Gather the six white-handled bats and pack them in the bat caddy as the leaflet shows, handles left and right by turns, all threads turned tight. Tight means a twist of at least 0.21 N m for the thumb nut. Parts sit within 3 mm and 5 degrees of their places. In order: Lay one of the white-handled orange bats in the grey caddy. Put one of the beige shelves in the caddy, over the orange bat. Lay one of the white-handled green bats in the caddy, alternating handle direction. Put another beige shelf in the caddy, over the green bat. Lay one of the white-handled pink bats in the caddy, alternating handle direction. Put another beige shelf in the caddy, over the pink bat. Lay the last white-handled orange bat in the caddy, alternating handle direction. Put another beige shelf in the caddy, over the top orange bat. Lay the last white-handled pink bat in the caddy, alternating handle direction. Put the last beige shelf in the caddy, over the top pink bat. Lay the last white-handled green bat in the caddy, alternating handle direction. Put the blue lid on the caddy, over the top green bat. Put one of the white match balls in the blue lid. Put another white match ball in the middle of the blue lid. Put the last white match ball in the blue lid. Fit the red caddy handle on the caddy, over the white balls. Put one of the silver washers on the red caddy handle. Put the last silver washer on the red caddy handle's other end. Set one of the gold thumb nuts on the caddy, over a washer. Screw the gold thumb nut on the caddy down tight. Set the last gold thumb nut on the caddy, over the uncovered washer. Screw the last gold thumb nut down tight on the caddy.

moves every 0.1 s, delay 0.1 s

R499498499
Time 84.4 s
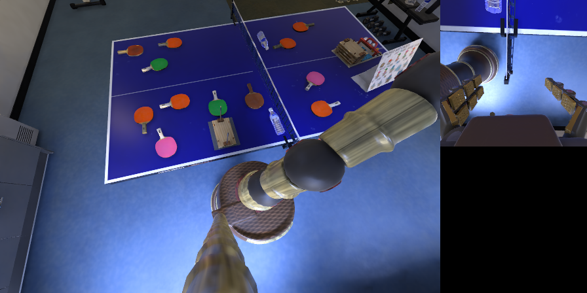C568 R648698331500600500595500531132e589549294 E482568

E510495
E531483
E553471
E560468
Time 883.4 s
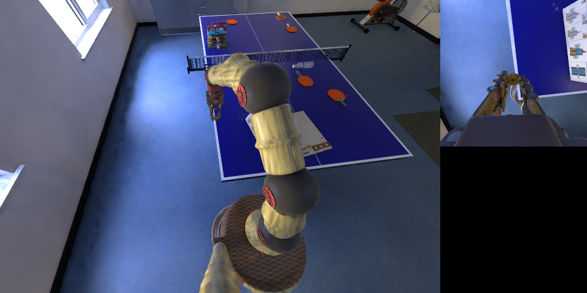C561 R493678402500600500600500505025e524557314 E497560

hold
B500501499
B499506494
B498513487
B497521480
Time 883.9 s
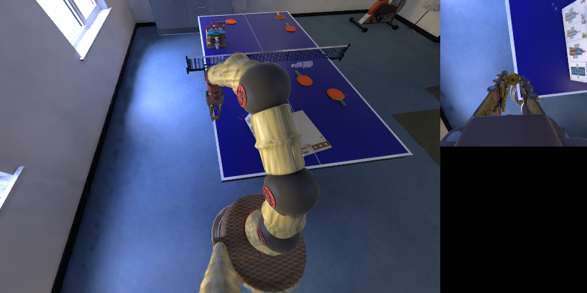C561 R492678401500600500600500505025e524557314 E497560

B497527474
B496533467
B495539462
R502498499 B495545457
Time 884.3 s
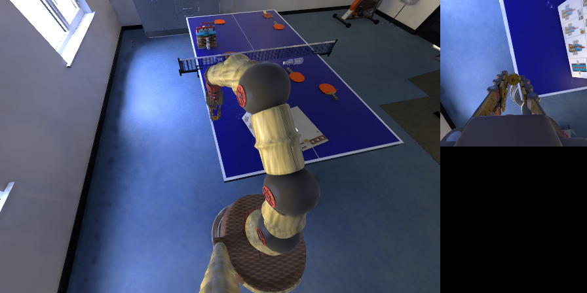C561 R492678402500600500600500505025e525557314 E497560

B495549453
B495553449
B495556446
B494558444
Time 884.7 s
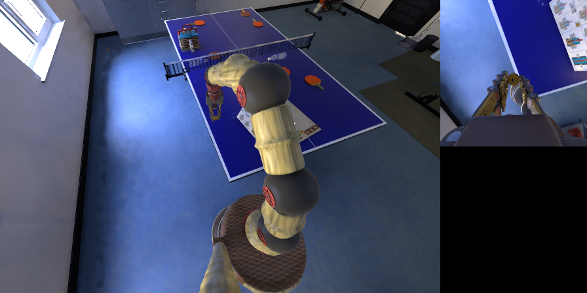C560 R493678402500600500600500505025e525557314 E497560

B494559443
B494559443
B494558444
B494557445
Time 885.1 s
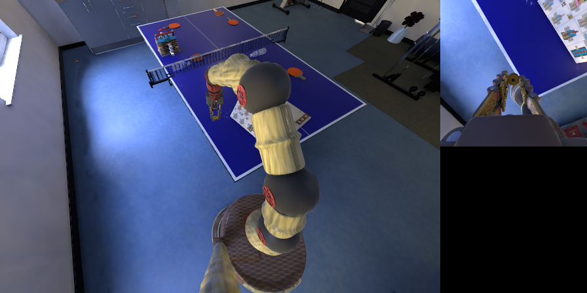C560 R493678402500600500600500505025e526557315 E497560

B495554447
B495551451
B495547455
B496542459
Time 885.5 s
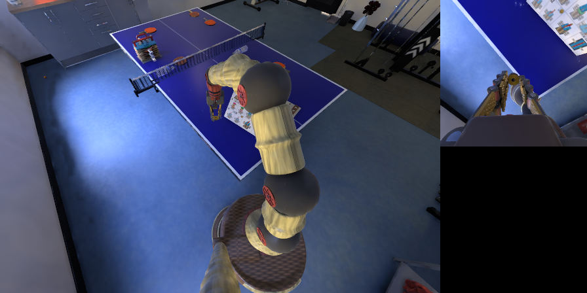C561 R494678402500600500600500505025e526557314 E497560

B496536465
B496530471
B497524477
B498517483
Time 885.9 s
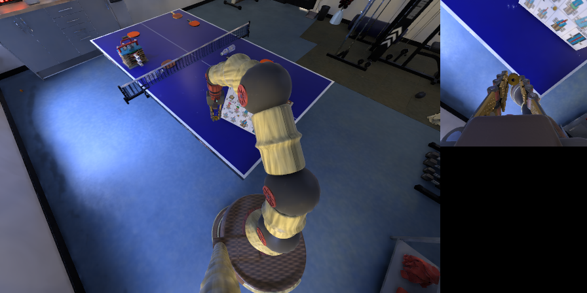C561 R494678402500600500600500505025e526557314 E497560

B499510490
hold
B501503499
B502507499
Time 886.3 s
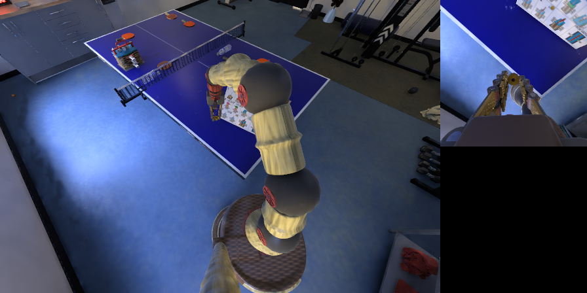C561 R494678402500600500600500505025e525557314 E497560

B504513497
B505518496
B507522495
B508527494
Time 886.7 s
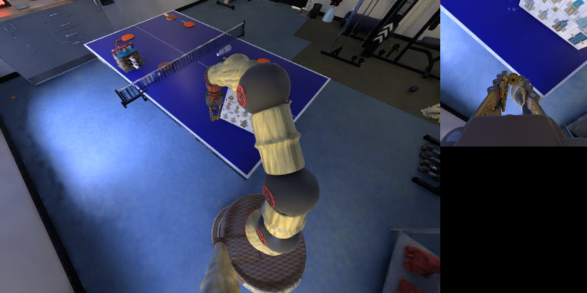C561 R492678402500600500600500505025e525557314 E497560

B509531493
B511535491
B512540490
B513544490
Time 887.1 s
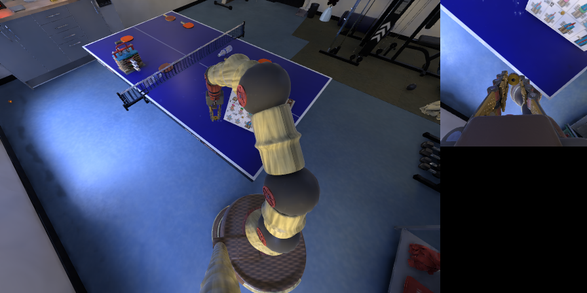C560 R493678402500600500600500505025e525557314 E497560

B514548489
B515551488
B516554487
B518557486
